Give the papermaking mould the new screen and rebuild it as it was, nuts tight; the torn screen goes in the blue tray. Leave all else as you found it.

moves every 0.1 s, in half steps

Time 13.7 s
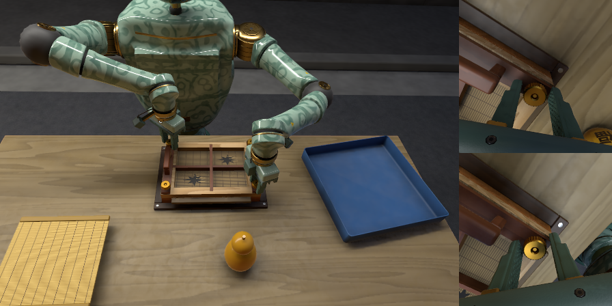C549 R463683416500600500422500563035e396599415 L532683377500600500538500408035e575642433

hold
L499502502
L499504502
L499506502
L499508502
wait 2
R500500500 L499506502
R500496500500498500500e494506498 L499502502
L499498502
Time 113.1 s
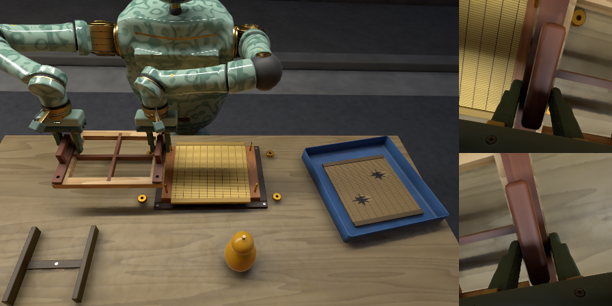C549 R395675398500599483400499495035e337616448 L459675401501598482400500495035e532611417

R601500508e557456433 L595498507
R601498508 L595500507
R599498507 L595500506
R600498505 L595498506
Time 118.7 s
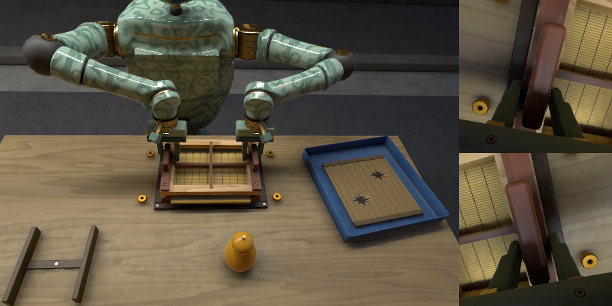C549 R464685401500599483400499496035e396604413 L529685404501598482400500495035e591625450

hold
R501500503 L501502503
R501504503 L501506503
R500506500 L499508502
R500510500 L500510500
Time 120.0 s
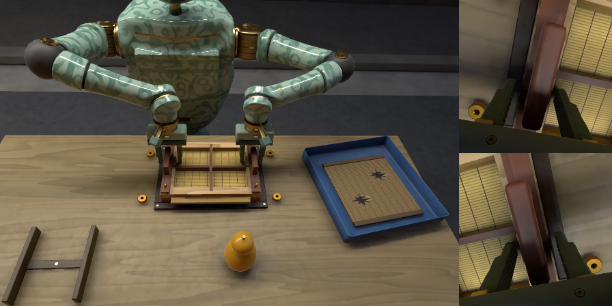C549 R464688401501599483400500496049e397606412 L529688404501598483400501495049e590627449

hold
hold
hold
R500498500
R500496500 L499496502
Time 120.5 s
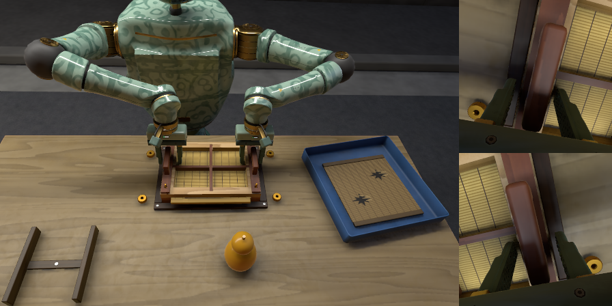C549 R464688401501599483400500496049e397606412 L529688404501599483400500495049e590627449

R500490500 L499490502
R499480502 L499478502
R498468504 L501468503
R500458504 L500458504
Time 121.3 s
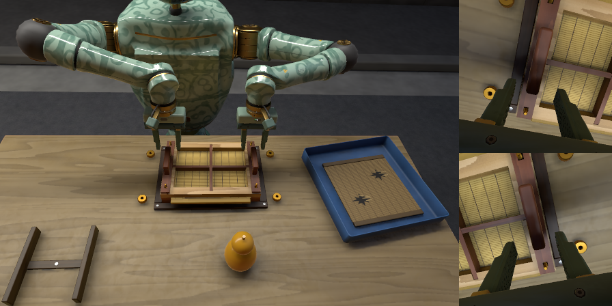C549 R464672403501598483400500496049e395597417 L529672406501598483400500495049e591619452

R500472504 L500474504
L501486503
R500496500 L499496502
hold
hold
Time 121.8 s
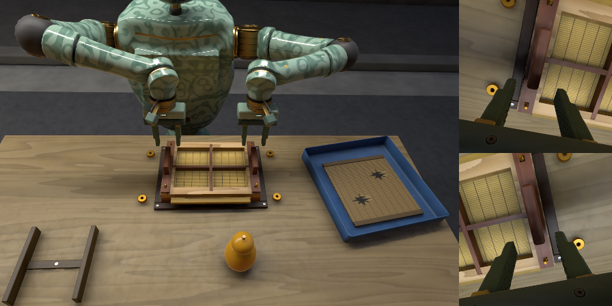C549 R464669403501599483400500496049e394595418 L529669406501599483400500495049e591617452

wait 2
R499500502
R498498504
hold
L499500502
R500500500
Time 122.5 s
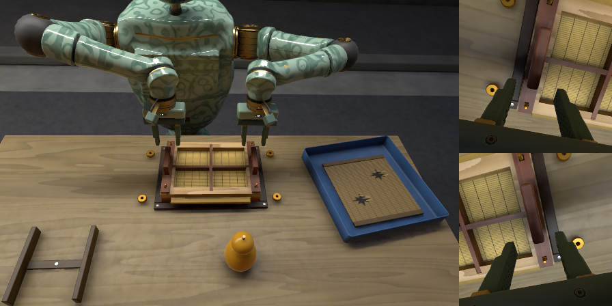C549 R464669404500599483400500496049e394594418 L529670406501599483400500495049e591617452

hold
R497500501500494500500 L504498500500504500500
R490498502500484500500 L513498499500514500500
R481500503502466501500 L526500496503530499500
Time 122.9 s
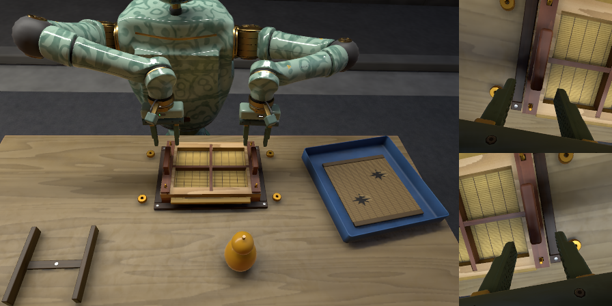C549 R463669403501599483400500490049e392595418 L530670406500599483400500500049e591618453

R470502505504444502500e447540491 L539504486504548500500
R459508511506424502500e437556491 L547510472507564499500
R450516516507410505500e432560495 L550518458508572497500
R449524522506402507500e438564498 L549526447506578496491
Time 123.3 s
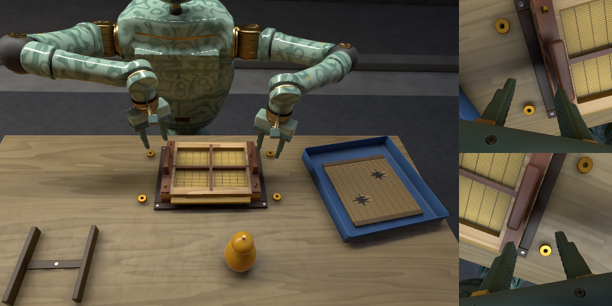C549 R454672406508599491426500433049e379606416 L542673399495599491413500550049e594624456

R453534528505400509500 L543532440504580495500
R462542529504398510491 L533536438505580493500
R470544529504398510500 L522540438503578493500
R479546528502404512500 L514542441501576492500
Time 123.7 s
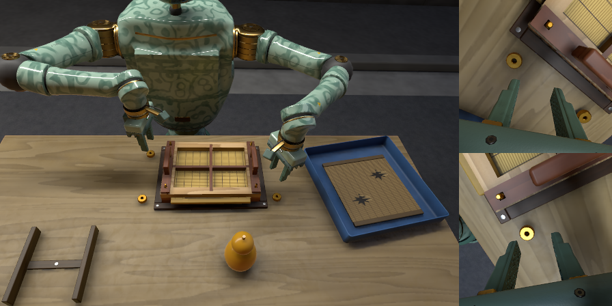C549 R446679412505600499485500401040e371619416 L548680387495600498450499587040e590630448

R487544525498416510500 L509542447499572491500
R494534519500434506500 L506534459499558493500
R497522512500454504500 L504522471498540495500
R500510506499476502500 L501510483497522497500
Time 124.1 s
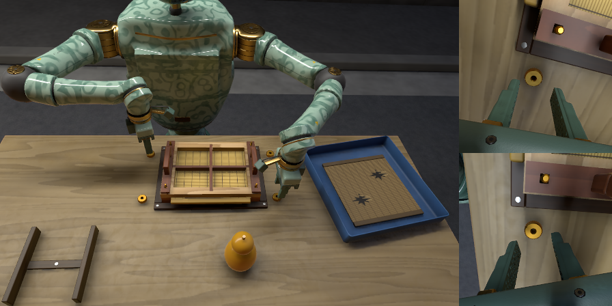C549 R445687416500600500537500407040e372627414 L550688377500600500493500600040e584635441

R500502504499492502500
R499500502
R499500502500500500500 L499500502500500500500
hold
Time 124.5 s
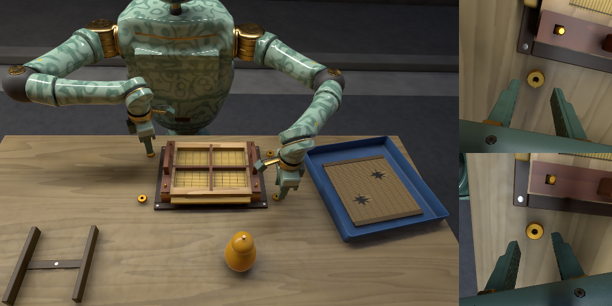C549 R445688416500600500539500408040e372628414 L550688377500600500495500600040e584636440

hold
R500506500 L499506502
R501514503 L499514502
R501526503 L498526499
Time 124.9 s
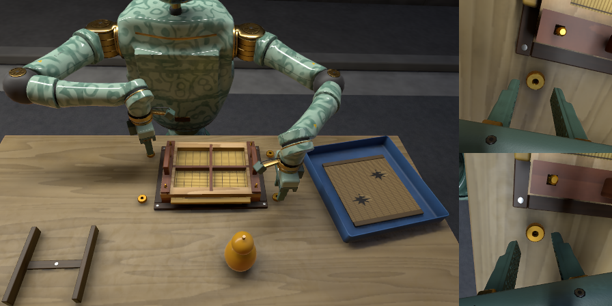C549 R445690416500600500539500408040e372629414 L550691377500600500495500600040e584636440

R502534501 L498534499
R501534503 L500534500
R501528503 L499528502
R499520502e502524501 L499518502
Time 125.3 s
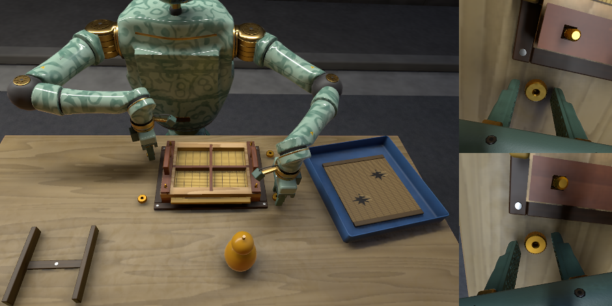C549 R445697416500600500539500408040e373634414 L550698377500600500495500600040e584640440

R500512500 L499510502
L500504500
R499500502
hold
R499498502500500500472 L499498502500500500472
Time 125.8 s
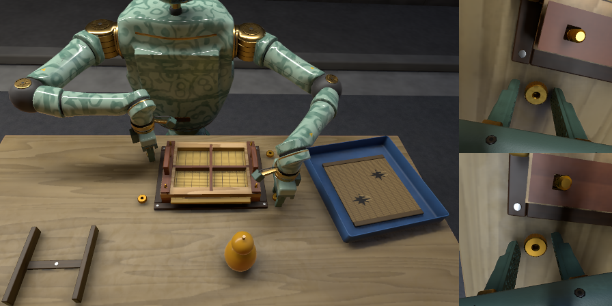C549 R445698416500600500539500408040e372636414 L550699377500600500495500600040e584641440

hold
R500500500
hold
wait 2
R499494502 L500494500
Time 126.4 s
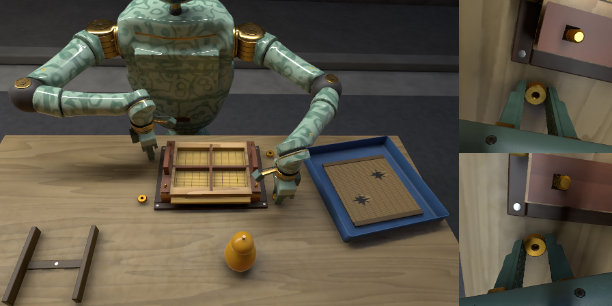C549 R445698416500600500539500408026e372636414 L550699377500600500495500600025e584641440

R499488502500496500500 L500488500500496500500
R502476501500480500500 L499478502500482500500
R502466501500460500500 L497466501500464500500
R504454502498434499500 L495456502500440500500
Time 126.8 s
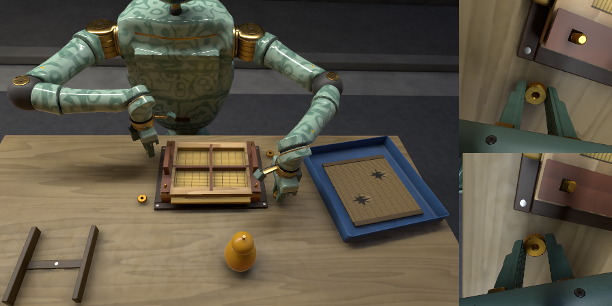C549 R445694416500600500549500413026e372634414 L549695377500600500485500599025e584638440

R504448502499410502500 L495448502500418500500
R504448502499396502500 L495446502502402501500
R506446500500388500500e508502497 L496444500502392501500
R506448500500386500500e510506496 L494446500502390501500
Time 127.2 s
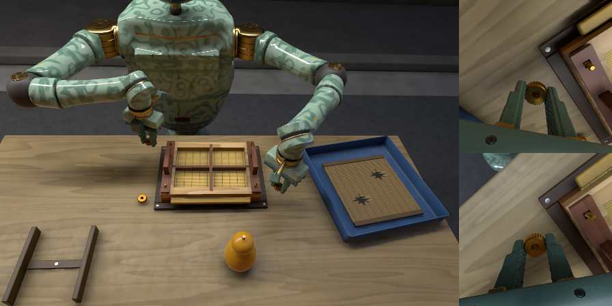C549 R446683416500600500594500465026e374632413 L548684377500600499428500570025e584629440

R506450500499386502500e516504494 L491448501502390501500
R514458502499386502500 L486454503502390501500
R523468501500386500500 L480464502502390501500
R530478500500386500500 L471476501502390501500
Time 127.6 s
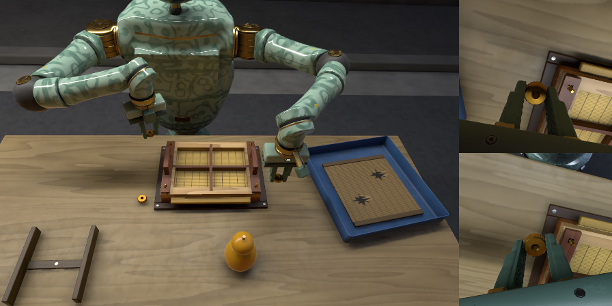C549 R449673416500600500581500558026e379634411 L545673377500600500401500483025e581619439

R536486498500386500500 L463484500502390501500
R540490497498386499500e544506488 L461488501500390500500
R539492499498388499500e539492490 L461488501500392500500
R535490500500396500500e534488492 L462490501500402500500
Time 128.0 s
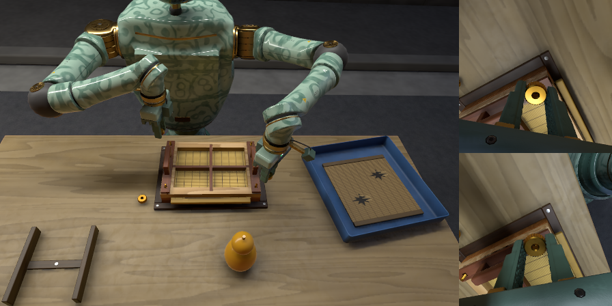C549 R458670416500600500509500600026e388635409 L537670377500600500446500416025e576611437

R530492500500408500500e537502494 L467492501500414500500
R523494501498432499500e528512496 L478494501500436500500
R514496502498458499500 L487494501500460500500
R506498500500480500500 L493496501499482502500
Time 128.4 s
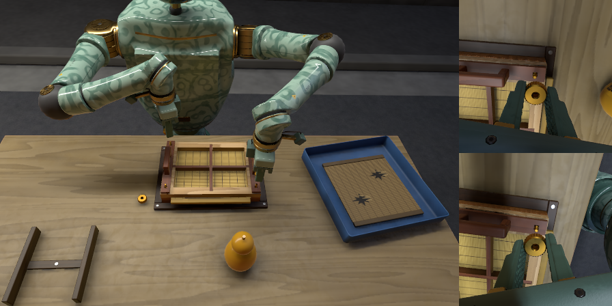C549 R463669416500600500457501590026e394636408 L532669377501600500493500400025e572606436

R502500501 L497498501499494502500
hold
hold
R499506502 L499506502
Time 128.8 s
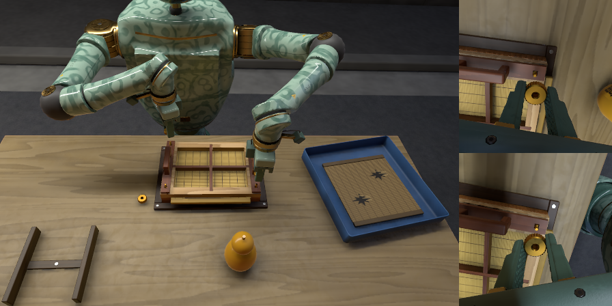C549 R464669416500600500454500589026e395637408 L531669377500600500495500400025e572606436

R499514502 L499514502
R499526502 L502526501
R498534504 L502534501
R498534504 L499532502
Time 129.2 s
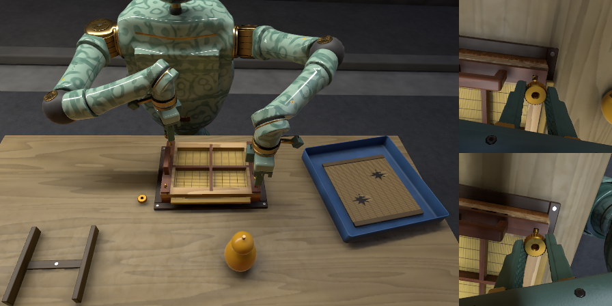C549 R463674416500600500455500589026e395642408 L532675377500600500495500400025e573608435

R499528502 L499526502
R499520502 L499520502
R499514502 L499514502
R500510500 L499510502
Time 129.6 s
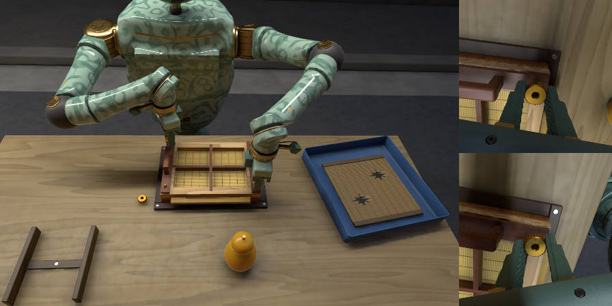C549 R463679416500600500455500589026e394646409 L531680377500600500495500400025e573611434

R500506500 L499506502
hold
hold
hold
R499502502 L500500500
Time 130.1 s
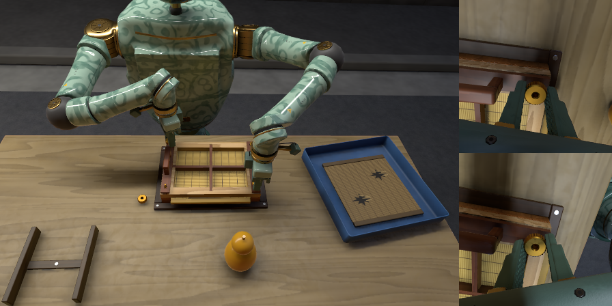C549 R463680416500600500455500589026e394647409 L531680377500600500495500400025e573611434

R499504502 L500504500
R497508501500504500500 L500508500501504498500
R498510499500514500500 L502508501501514498500
R497508501500546500500 L502504501500546500500
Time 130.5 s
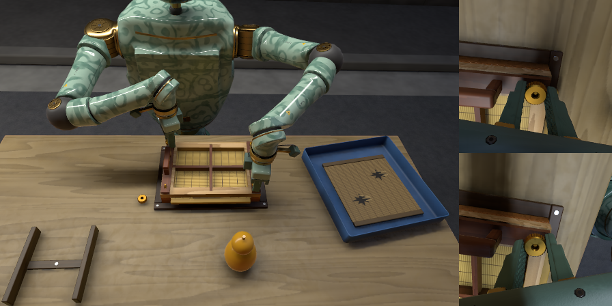C549 R463681416500600500459500591026e394648409 L531682377501600501490501400025e573612434

R497508501500578500500e488482497 L503504499497580501500
R497508501500600500500e493474497 L503504499497600501500
R497508501500612500500e488466497 L501504498497610501500
R497508501500614500500e488460497 L501504498497614501500
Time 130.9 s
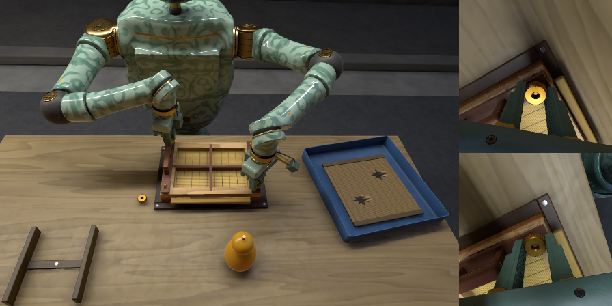C549 R463681416500600500527500596026e392641408 L531682377501600500428501430025e575617433

R498508504500616500500e490458498 L501504498499616502500
R498508504500616500500e494458500 L501504498499616502500
R498506504501616498500e495460502 L501504498499616502500
R498506504501616498500 L501504498499616502500
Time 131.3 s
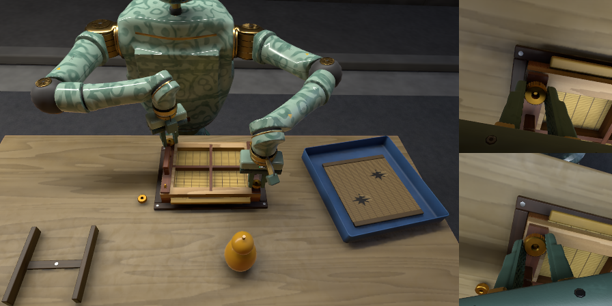C549 R463681416500600500591500541026e391630408 L532682377501600500401501511025e576623433

R500506504501616498500 L501504498499614502500
R500506504501616498500 L500504500499616502500
R500506504501616498500 L500504500499616502500
R500506504499616497500 L500504500499616502500
